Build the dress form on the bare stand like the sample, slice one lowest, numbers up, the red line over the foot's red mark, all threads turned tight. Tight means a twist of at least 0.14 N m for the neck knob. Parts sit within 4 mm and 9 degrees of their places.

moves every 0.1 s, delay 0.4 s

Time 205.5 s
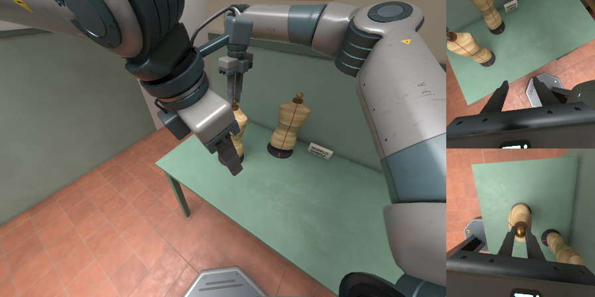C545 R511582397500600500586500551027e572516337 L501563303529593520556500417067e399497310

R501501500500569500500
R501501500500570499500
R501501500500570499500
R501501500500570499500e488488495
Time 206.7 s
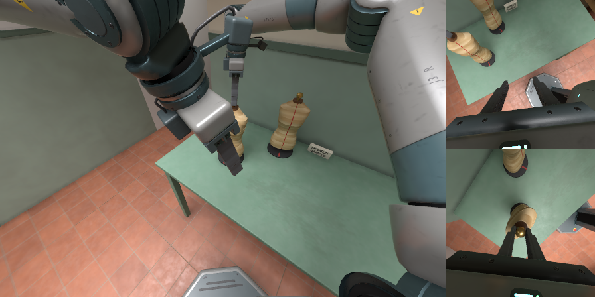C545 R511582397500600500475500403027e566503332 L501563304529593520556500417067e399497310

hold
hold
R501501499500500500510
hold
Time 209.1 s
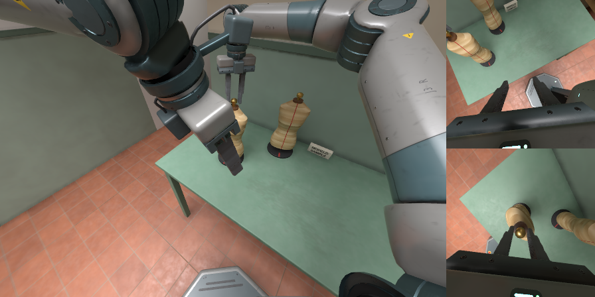C545 R511582397500600500592500539037e572515337 L501563303530593520556500417067e399497310

R500499498500427500500
R500499498500427500500
R500499498499427500500
R500499499499428500500
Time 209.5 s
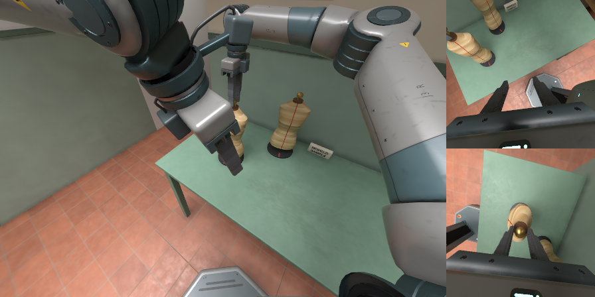C545 R511582397500600500535500594037e573519338 L501563303529593520556500417067e399497310

R500499499500428500500
R500499499500428500500e497508503
R500499499500427500500
R500499499500427500500
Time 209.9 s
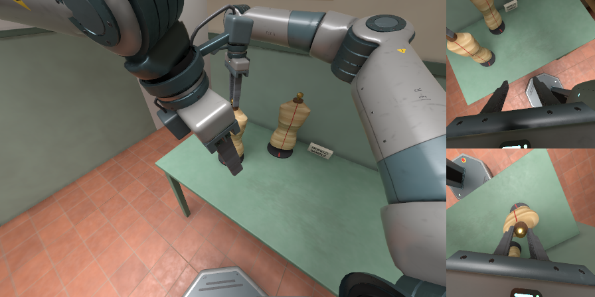C545 R511582397500600500455500589037e573522339 L501563303529593520556500417067e399497310

R500499498500427500500
R501500499500428500500
R500499498500440500500
R501499499500462500500
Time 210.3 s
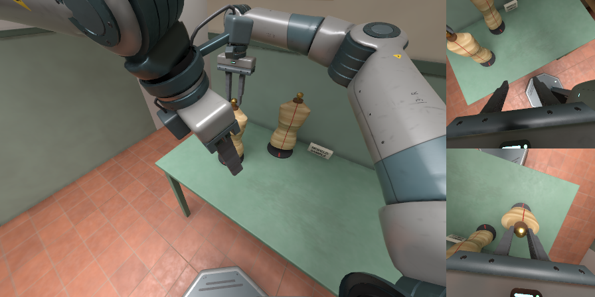C545 R511582397500600500407500537037e574524340 L501563303529593520556500417067e399497310

R500498498501482500500
hold
R500499499500499500463
R500499499
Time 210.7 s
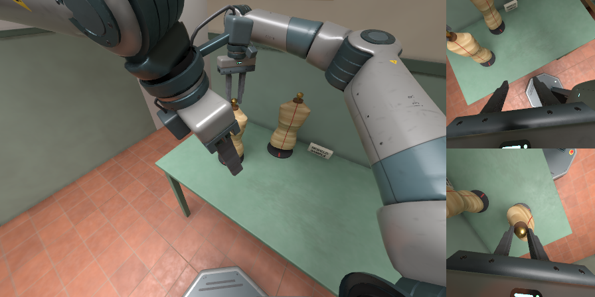C545 R511582397500600500409500459037e574527340 L501563303529593520556500417067e399497310

hold
hold
R500500499500512500500
R500500499500534500500e496494499
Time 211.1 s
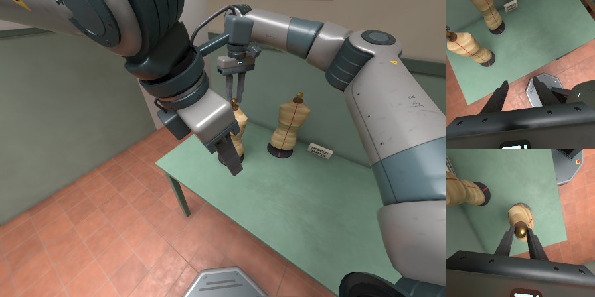C545 R511582397500600500411500454027e574527341 L501563303529593520556500417067e399497310

R500500499500554500500
R500500499500566500500
R501500499500570500500
R501500499500572500500
R501500499500572500500
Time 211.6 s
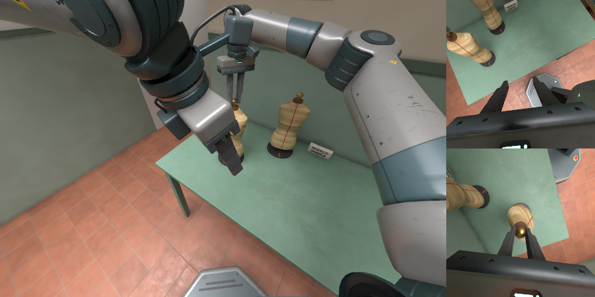C545 R511582397500600500404500473027e574525340 L501563303529593520556500417067e399497310

R501500499500572500500
R500500499500572500500
R500500499500572500500
R500500499500572500500e494491498
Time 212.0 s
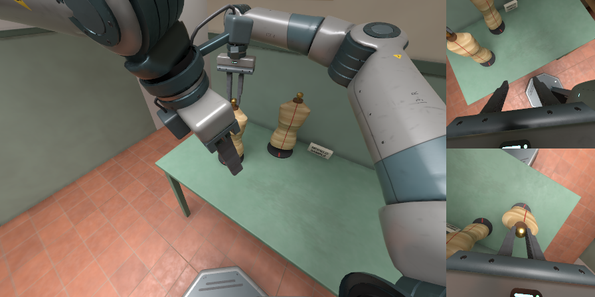C545 R511582397500600500413500549027e574523340 L501563303529593520556500417067e399497310

R500500499500572500500
R500500499500572500500
R501500499500572500500
R501500499500572500500
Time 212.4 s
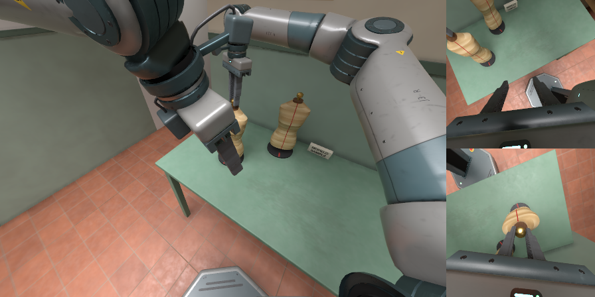C545 R511582397500600500476500597027e573521339 L501563303529593520556500417067e399497310

R501500499500572500500
R500500499500572500500
R500500499500572500500e493490497
R500500499500572500500
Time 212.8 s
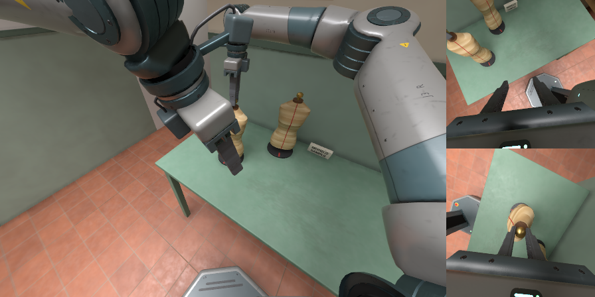C545 R511582397500600500545500589027e573518338 L501563303529593520556500417067e399497310

R500500499500572500500
R501500499500572500500
R501500499500572500500
R501500499500572500500e491489496
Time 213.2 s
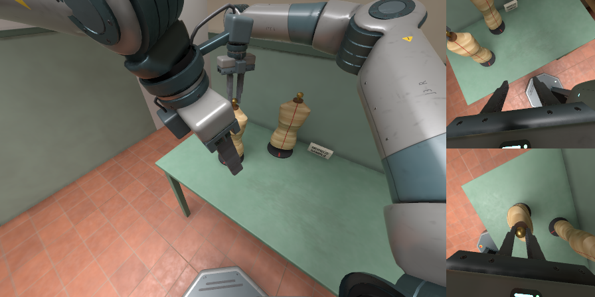C545 R511582397500600500596500528027e572515337 L501563303529593520556500417067e399497310

R501500499500572500500
R501500499500572500500
R500500499500572500500
R501500499500572500500
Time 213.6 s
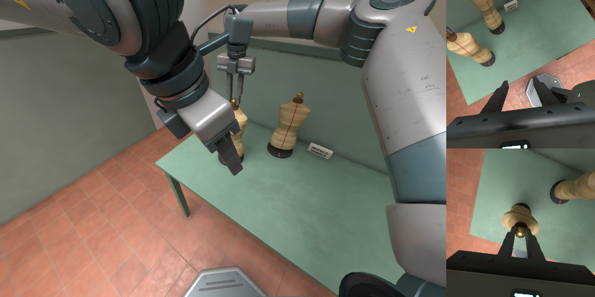C545 R511582397500600500581500441027e570510335 L501563303529593520556500417067e399497310

R501500499500572500500
R501500499500559499500
R501500499500538499500
hold
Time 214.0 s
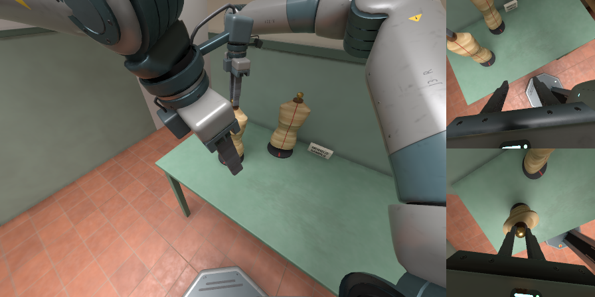C545 R511582397500600500512500401027e567505333 L501563303529593520556500417067e399497310

hold
hold
hold
R501500499500500500510
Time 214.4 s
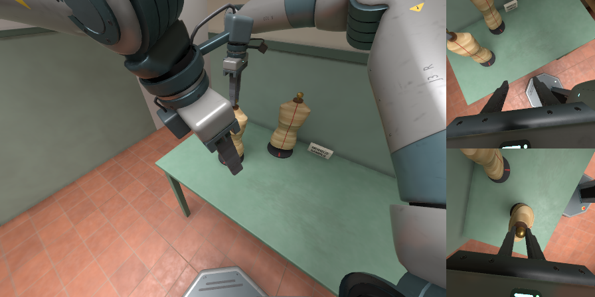C545 R511582397500600500453500412027e565503332 L501563303530593520556500417067e399497310

hold
hold
hold
R500498498500495500500
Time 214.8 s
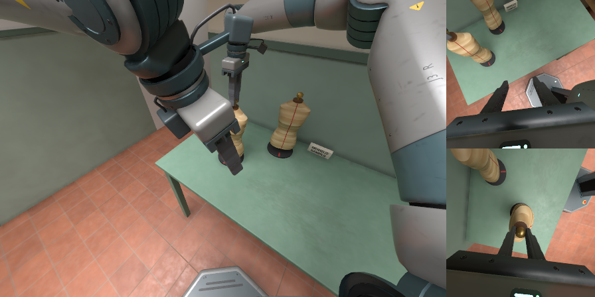C545 R511582397500600500450500413027e565503332 L501563303530593520556500417067e399497310

R500498498500476500500
R500499499500455500500
R500500499500438500500
R500500499500430500500e505514507
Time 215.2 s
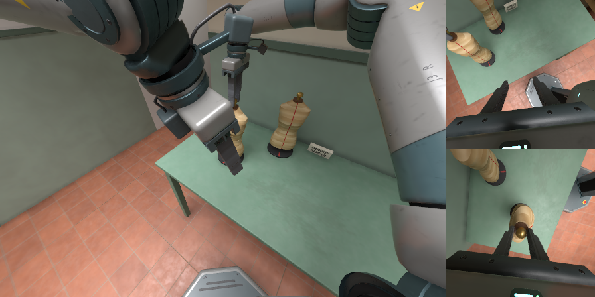C545 R511583397500600500450500413037e565503332 L501563303529593520556500417067e399497309

R500499499501428500500
R500499499501427500500
R500499499500428500500
R500499498500428500500
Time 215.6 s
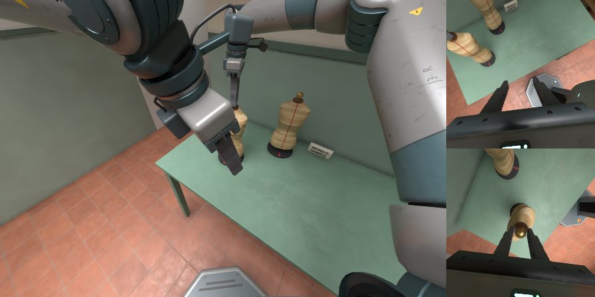C545 R511582397500600499497499400037e568506334 L501563303529593520556500417067e399497310

R500499499500428500500
R500499499500427500500
R500499499500427500500
R500499498500427500500e501513505
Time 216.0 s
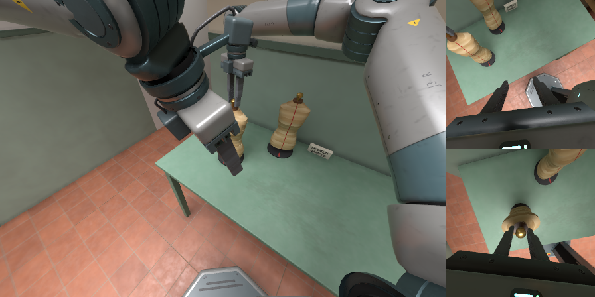C545 R511583397500600500564500423037e569509335 L501563303530593520556500417067e399497310

R500499498500428500500
R500500498500428500500
R500499499500428500500
R500499499500427500500
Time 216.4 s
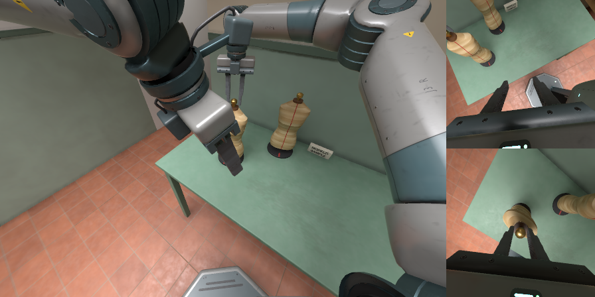C545 R511583397500600500600500504037e572515337 L501563303529593520556500417067e399497310

R501499499500427500500e499511504
R500499499500427500500
R500499498500427500500
R500500498500428500500
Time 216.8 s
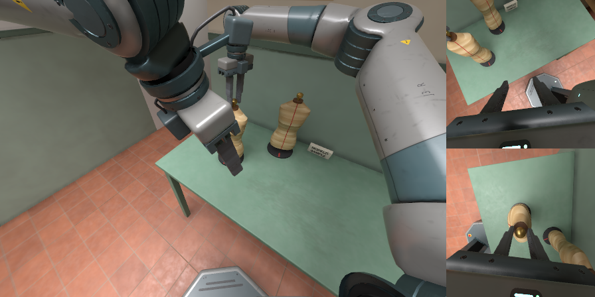C545 R511583397500600500565500576037e573519338 L501563303529593520556500417067e399497310

R500499499500428500500
R500499499500428500500
R500499499500427499500e496508503
R500499498500427500500
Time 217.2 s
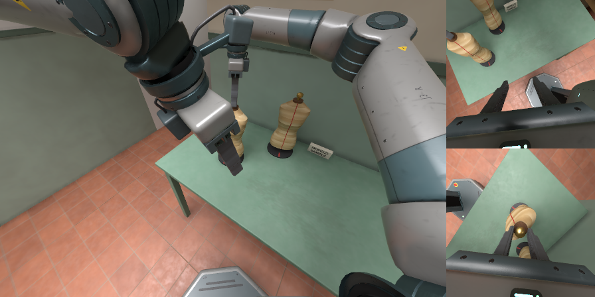C545 R511583397500600500498500600037e573520339 L501563303529593520556500417067e399497310

R500499498500427499500
R500499498500428500500
R500500499500428499500
R500500499500431500500
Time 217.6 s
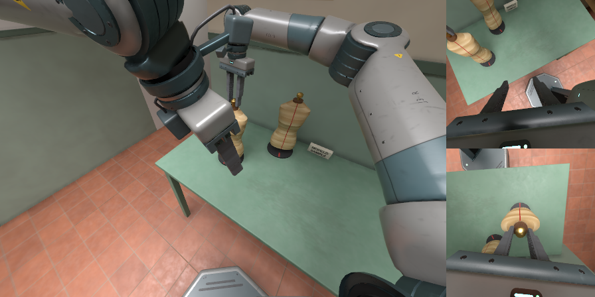C545 R511583397500600500419500559037e574524340 L501563303529593520556500417067e399497310

R500499499500450500500
R500499498500472500500
hold
R500499499500498499463
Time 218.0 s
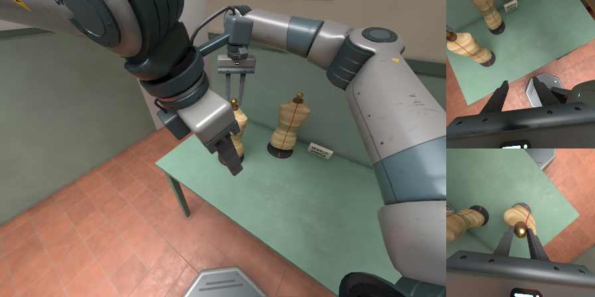C545 R511583397500600500402500481037e574527341 L501563303529593520556500417067e399497310

R500499499500500500500
hold
hold
R500499499500504500500
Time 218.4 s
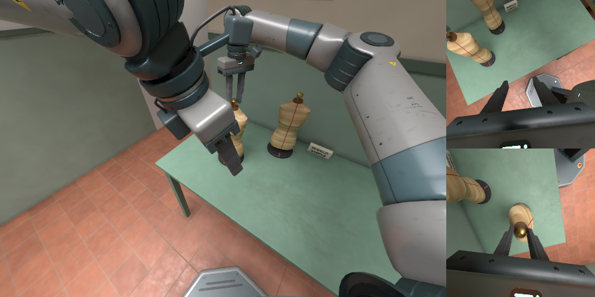C545 R511583397500600500414500449037e574528341 L501563303529593520556500417067e399497310

R500499499500523500500e497496499
R500499499500545500500
R500499499500563500500
R500499499500570500500
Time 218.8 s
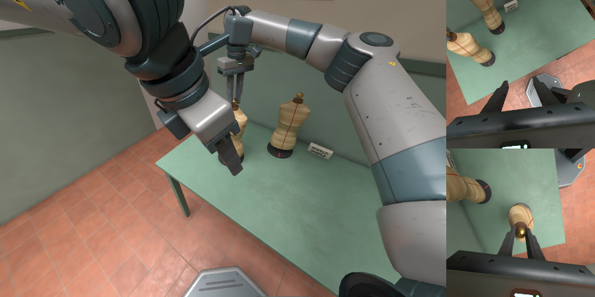C545 R511583397500600500414500450027e574528341 L501563303529593520556500417067e399497310

R500499499500573500500
R500499499500573500500
R500499499500573500500e496492498
R500499499500573500500
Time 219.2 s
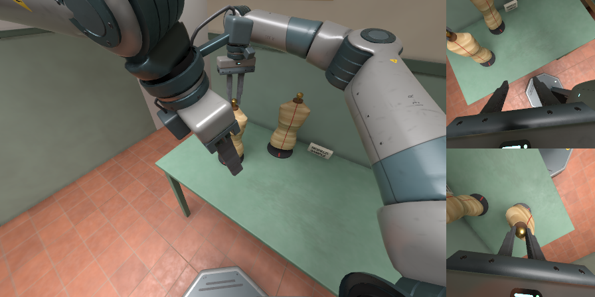C545 R511583397500600500401500486027e574526340 L501563303529593520556500417067e399497310

R500499499500573500500
R500499499500573500500
R500499499500573500500
R500499499500573500500
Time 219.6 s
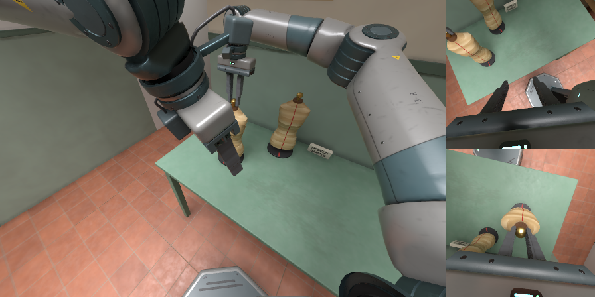C545 R511583397500600500429500571027e573523340 L501563303529593520556500417067e399497310

R500499499500574500500
R500499499500574500500e495490497
R500499499500573500500
R500499499500573500500
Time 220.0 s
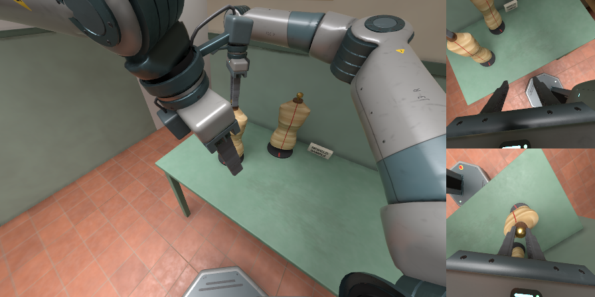C545 R511583397500600500494500600027e573521339 L501563303529593520556500417067e399497310

R500499499500573500500
R500499499500573500500
R500499499500573500500
R500499499500573500500e491489497
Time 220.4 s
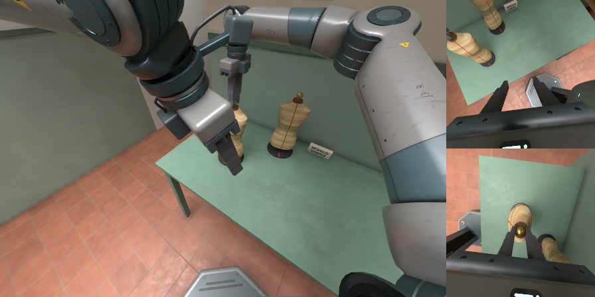C545 R511583397500600500577500564027e572517338 L501563303529593520556500417067e399497310

R501499499500573500500
R501499499500573500500
R501499499500574500500
R501499499500574500500
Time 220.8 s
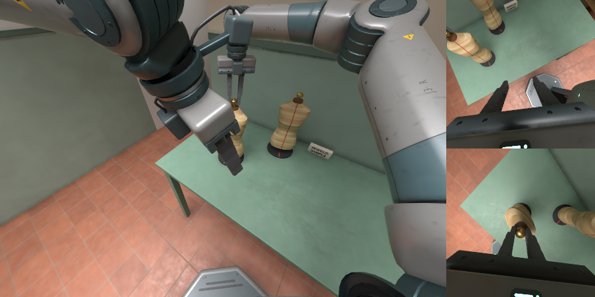C545 R511583397500600500599500487027e571513336 L501563303529593520556500417067e399497310

R501499499500573500500
R501499499500573500500
R501499499500573500500e486487495
R501499499500570500500
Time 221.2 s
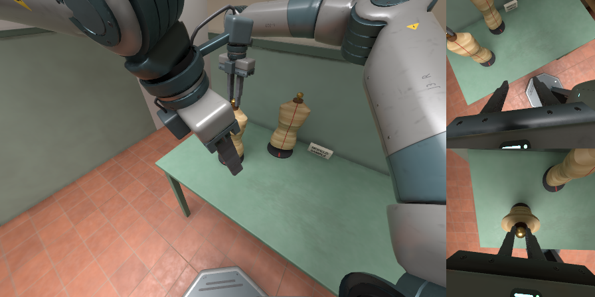C545 R511583397500600500566500425027e570510335 L501563303529593520556500417067e399497310

R501499499500550500500
R501499499500528500500
hold
hold
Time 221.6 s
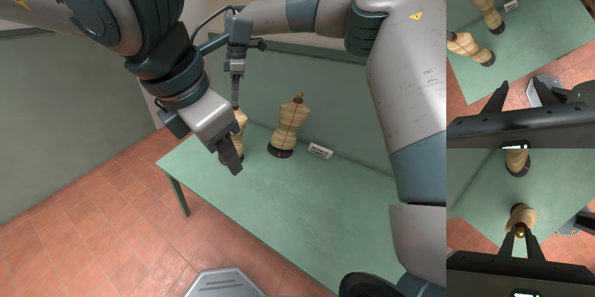C545 R511583397500600500479500402027e567504333 L501563303529593520556500417067e399497310

hold
hold
R501499499500500500510
hold
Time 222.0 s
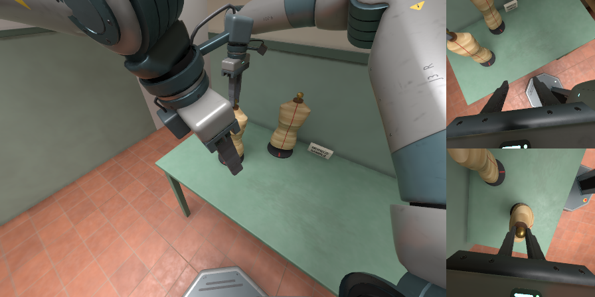C545 R511583397500600500447500415027e566502332 L501563303530593520556500417067e399497310

hold
hold
R499499499500487500500
R499499499500465500500
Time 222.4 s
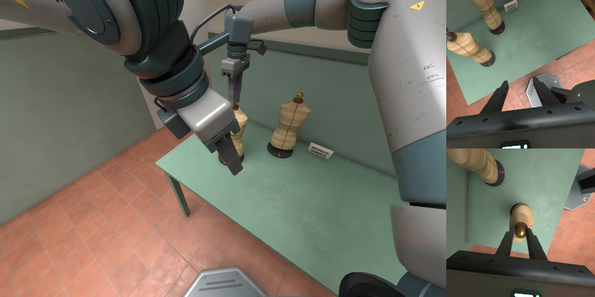C545 R511583397500600500447500415037e565502332 L501563303530593520556500417067e399497310

R500499499500445500500
R501500499500433500500
R501500498500429500500
R500499498500428500500
